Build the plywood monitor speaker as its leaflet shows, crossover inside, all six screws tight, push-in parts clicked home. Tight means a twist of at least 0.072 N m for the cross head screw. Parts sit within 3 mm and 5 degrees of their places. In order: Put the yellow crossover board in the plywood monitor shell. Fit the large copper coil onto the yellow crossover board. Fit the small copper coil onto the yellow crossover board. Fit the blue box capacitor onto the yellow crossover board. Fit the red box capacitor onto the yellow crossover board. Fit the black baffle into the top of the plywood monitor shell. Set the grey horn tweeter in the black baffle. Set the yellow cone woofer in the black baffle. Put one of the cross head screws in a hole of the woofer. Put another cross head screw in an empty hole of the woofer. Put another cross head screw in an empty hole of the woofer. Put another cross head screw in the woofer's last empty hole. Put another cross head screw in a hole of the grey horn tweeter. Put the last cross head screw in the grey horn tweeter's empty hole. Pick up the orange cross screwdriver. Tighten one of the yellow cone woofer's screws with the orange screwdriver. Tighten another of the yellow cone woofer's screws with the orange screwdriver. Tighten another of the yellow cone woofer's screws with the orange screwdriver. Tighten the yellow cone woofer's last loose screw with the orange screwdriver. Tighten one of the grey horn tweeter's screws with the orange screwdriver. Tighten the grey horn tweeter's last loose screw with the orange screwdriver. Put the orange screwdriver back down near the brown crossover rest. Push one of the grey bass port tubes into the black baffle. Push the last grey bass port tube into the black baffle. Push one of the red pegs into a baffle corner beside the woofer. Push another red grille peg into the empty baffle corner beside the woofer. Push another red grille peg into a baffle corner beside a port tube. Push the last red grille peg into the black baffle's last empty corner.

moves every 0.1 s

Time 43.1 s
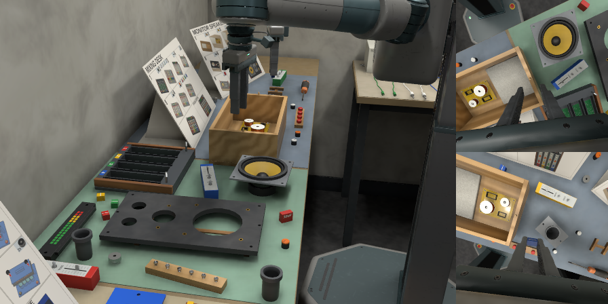C525 R542624681501600500501500600024e583535755 L513623588500600500459499409040e514534506

R478518427500513501500
R480532434499512501500
R482544443499510501500e453532454
R487556459499507501500e465540462
R492560473499505501500e476542472
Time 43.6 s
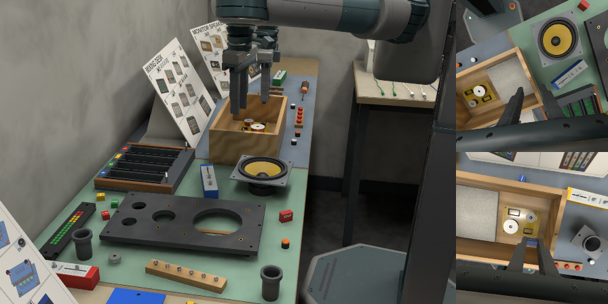C525 R535641655501600501516499599024e560544733 L513623588500600500459500409040e514534506

R497554487 Le500499500
R499540495
R501523499
hold
hold
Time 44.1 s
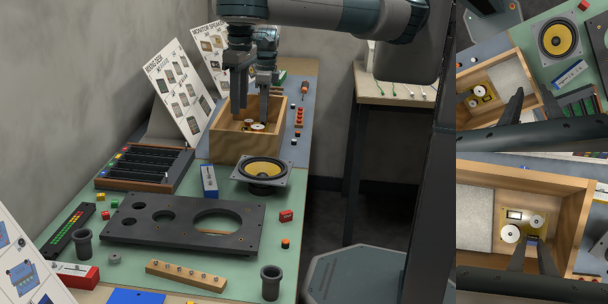C525 R534654652500600500518500598024e557556728 L513623588500600500459500409040e514533506

hold
hold
R501499501
R501499502
R501500503
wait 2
